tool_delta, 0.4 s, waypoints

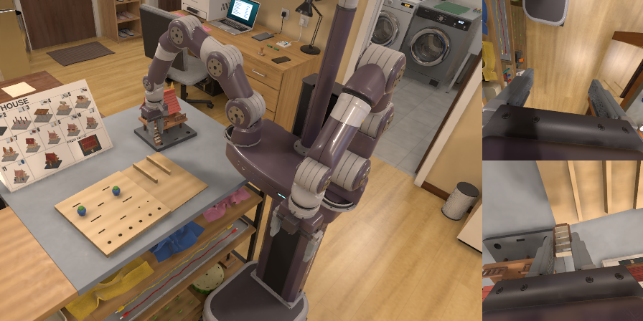R -252 884 1239, 0 100 -1, -69 -1 -72, 31. L 205 715 581, -1 100 0, 73 1 -68, 94. Base. Camera 1013, 7 63 78, 99 -11 0

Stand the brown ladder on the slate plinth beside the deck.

R470404509500500503469 L500500500500500500500 B500500500
